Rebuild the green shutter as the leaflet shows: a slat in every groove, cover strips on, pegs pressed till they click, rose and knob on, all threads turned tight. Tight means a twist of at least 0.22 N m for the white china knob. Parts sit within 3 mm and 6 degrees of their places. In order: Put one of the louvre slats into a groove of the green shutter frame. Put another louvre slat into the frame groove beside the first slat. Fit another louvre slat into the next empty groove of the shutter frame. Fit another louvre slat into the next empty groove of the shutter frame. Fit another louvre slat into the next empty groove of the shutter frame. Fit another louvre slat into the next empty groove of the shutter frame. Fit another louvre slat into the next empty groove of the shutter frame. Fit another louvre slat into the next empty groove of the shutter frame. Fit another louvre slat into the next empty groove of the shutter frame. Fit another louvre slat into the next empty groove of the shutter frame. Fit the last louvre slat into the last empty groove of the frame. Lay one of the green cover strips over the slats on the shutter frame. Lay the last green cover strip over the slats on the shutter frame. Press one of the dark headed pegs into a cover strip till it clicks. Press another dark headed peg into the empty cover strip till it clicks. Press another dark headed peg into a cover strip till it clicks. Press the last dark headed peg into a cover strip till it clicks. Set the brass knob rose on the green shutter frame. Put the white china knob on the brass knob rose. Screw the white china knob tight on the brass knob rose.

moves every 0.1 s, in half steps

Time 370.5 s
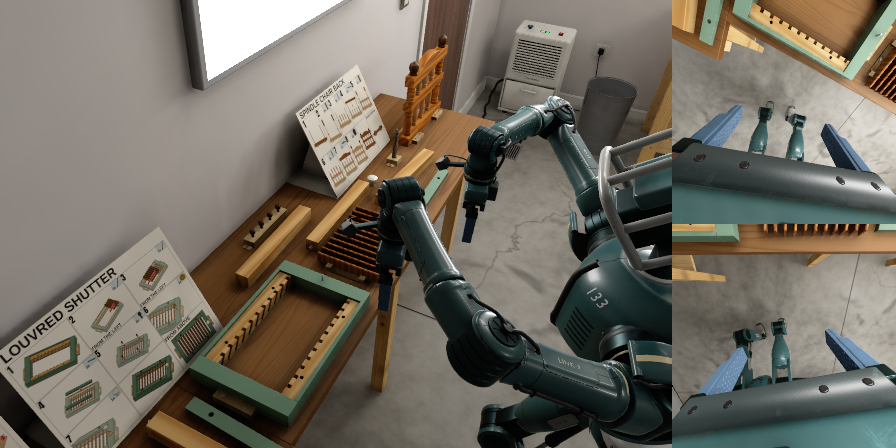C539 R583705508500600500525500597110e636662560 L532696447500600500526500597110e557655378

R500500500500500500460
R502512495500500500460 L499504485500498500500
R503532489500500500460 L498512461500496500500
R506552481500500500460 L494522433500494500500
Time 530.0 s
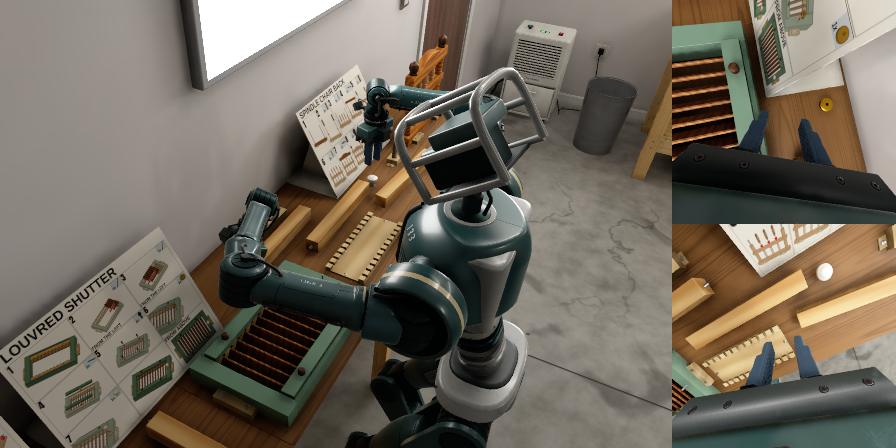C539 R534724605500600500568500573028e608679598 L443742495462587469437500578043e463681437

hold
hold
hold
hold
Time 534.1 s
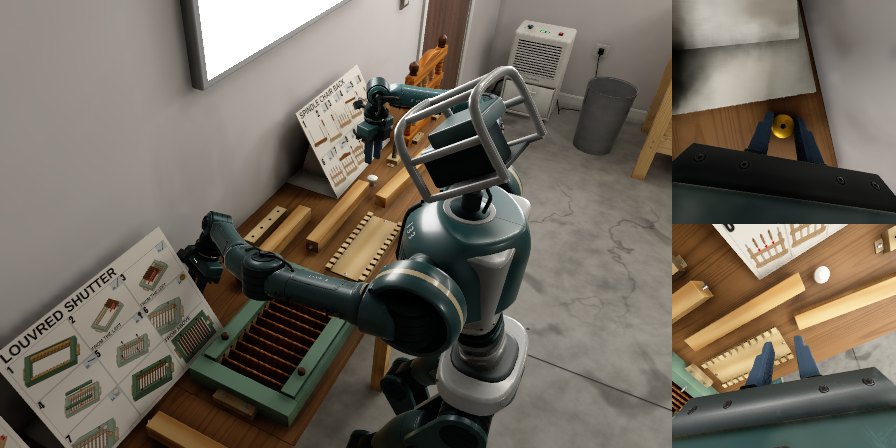C539 R534724605500600500568500573028e608679599 L414766503462588469437500578030e469698456

L501448502
L500422500
L507412501
L536424504500506500500
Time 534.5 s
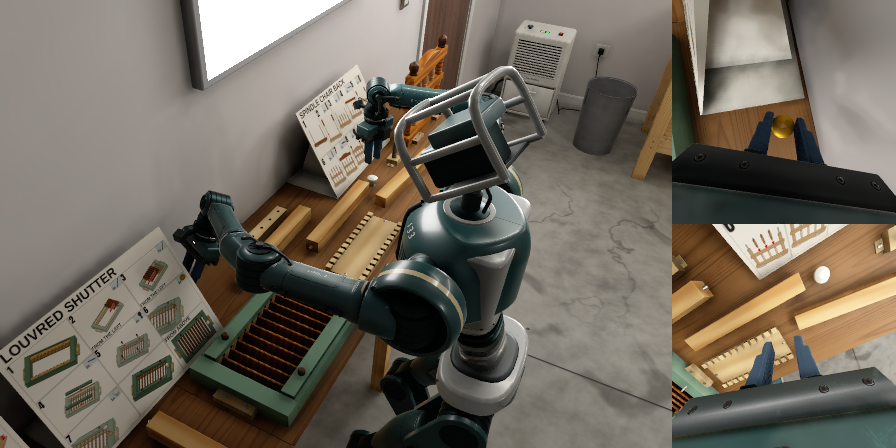C539 R534724605500600500568500573028e608679599 L416749504462587470437499578030e468690453

L569448507500512500500
L590474507500514500500
L599492509499516498500
L604502509499518498500
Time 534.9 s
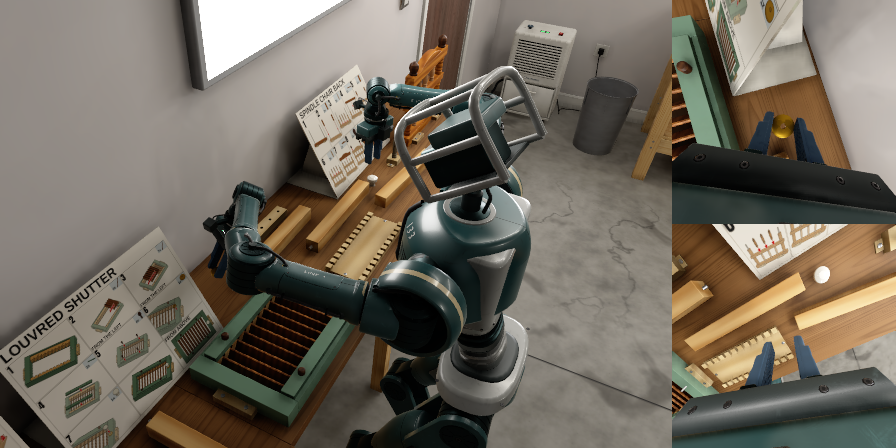C539 R534724605500600500568500573028e608679599 L436744506458587475447500585030e465683446

L604502509499518498500
L605502511499516498500
L606502512500516500500
L603502512500516500500
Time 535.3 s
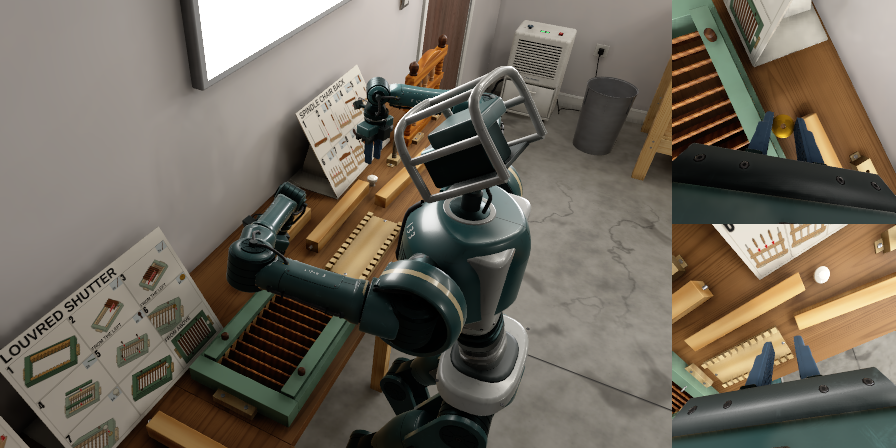C539 R534724605500600500568500573028e608679599 L458744508455587480459500591030e465682446

L604500509501518497500
L604500509501518497500
L603500512500518500500e522476543
L600502511500516500500e524476546
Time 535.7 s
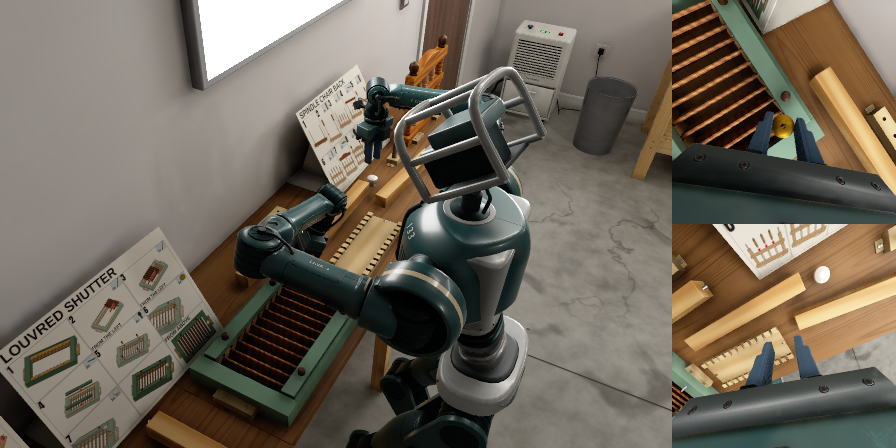C539 R534724605500600500568500573028e608679599 L481744511453587487472499596030e468679453

L591502509499514498500e521492541
L566508506499512498500e517502532
L542514503500508500500
L522510502
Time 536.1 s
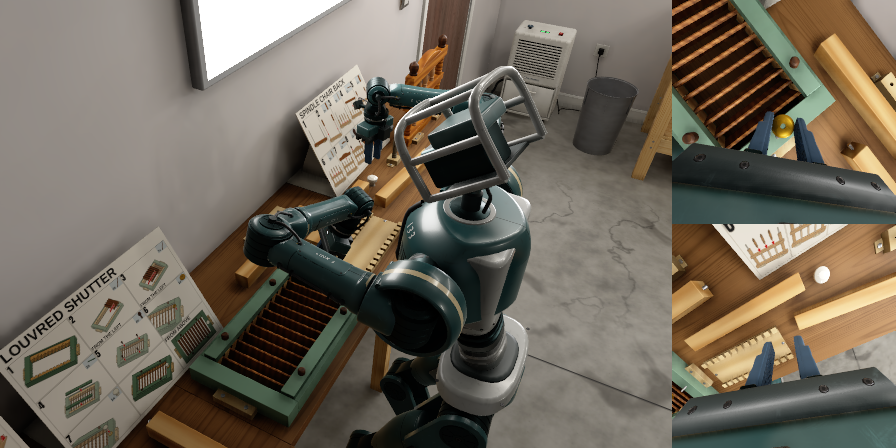C539 R534724605500600500568500573028e608679599 L494746512453587490479500598030e472679461

L507504501
hold
hold
hold
L512508501
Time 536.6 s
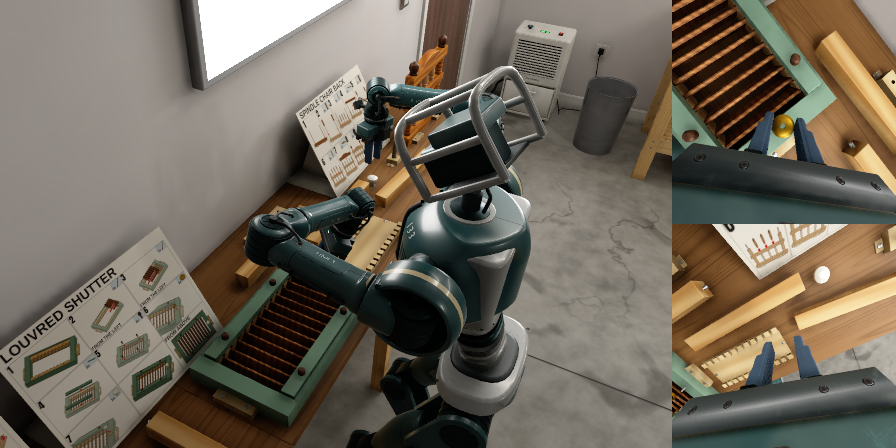C539 R534724605500600500568500573028e608679599 L494746512453588490479500598030e472679462

L522514502499500498500e510496515
L520516503e514488518
L513514502e512486514
L504512500
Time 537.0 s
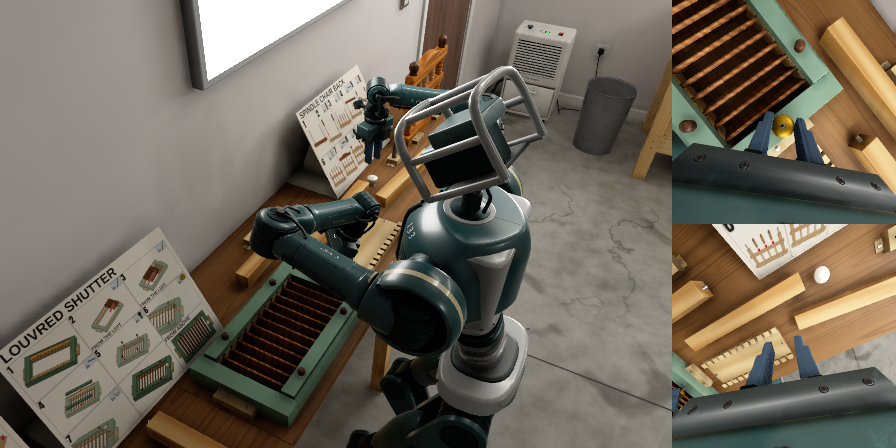C539 R534724605500600500568500573028e608679599 L498749512453588490479500598030e475678465

L502512499
L500514500
L500516500
L500520500
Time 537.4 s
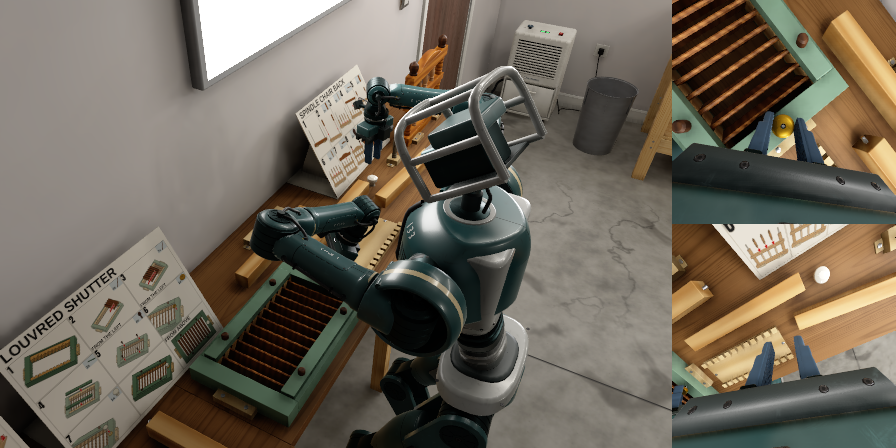C539 R534724605500600500568500573028e608679599 L498753512453588490479500598030e475679466

L500522500
L500514500
hold
L500500500
hold
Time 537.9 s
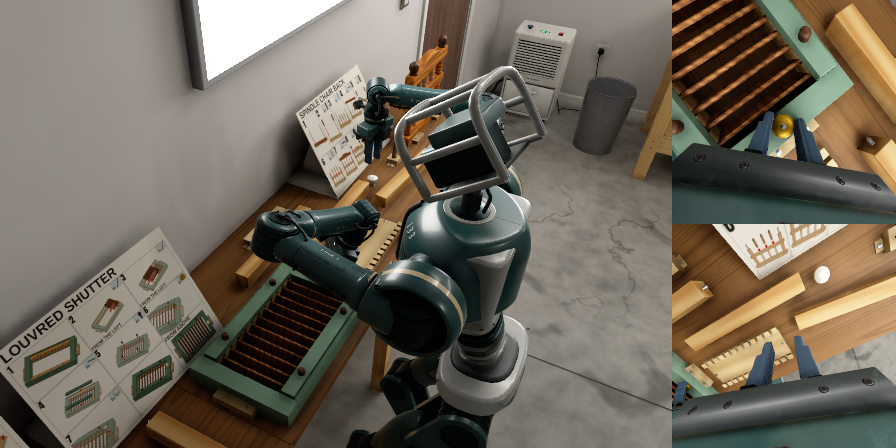C539 R534724605500600500568500573028e608679599 L498755512453588490479500598030e475681466

L500500500500500500513
hold
hold
hold
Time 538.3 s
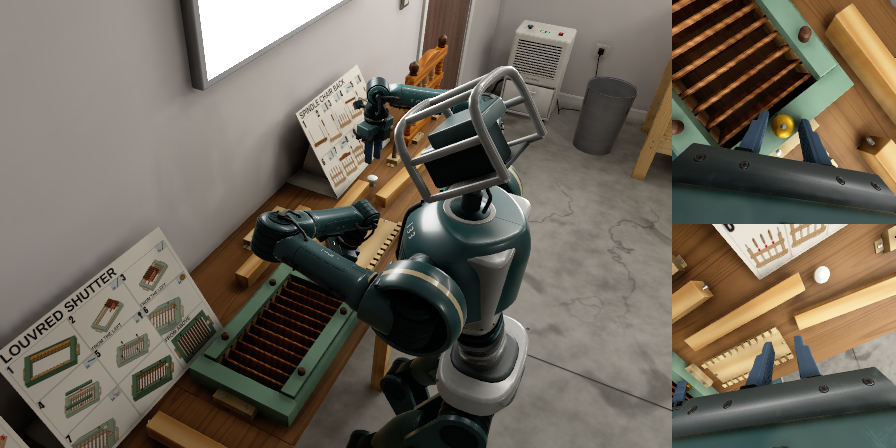C539 R534724605500600500568500573028e608679599 L498755512453588490479500598043e475681466

R500500500500502500517
R501502502500510500500
R500502504500518500500
R501504506500526500500
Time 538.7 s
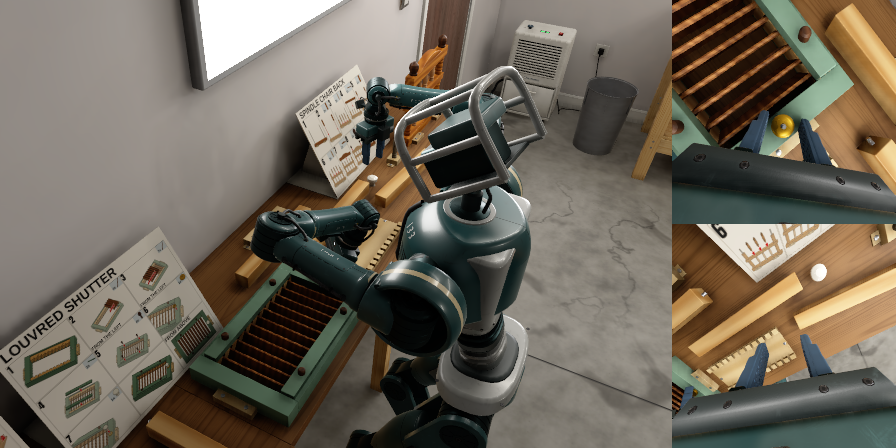C539 R534724606500600500575500567045e608679599 L498755512453588490479500598043e475681466

R501506506500534500500 L500496500
R502506508500538500500 L500476500
R502506508500538500500 L500450500
R502504508500538500500 L497426495
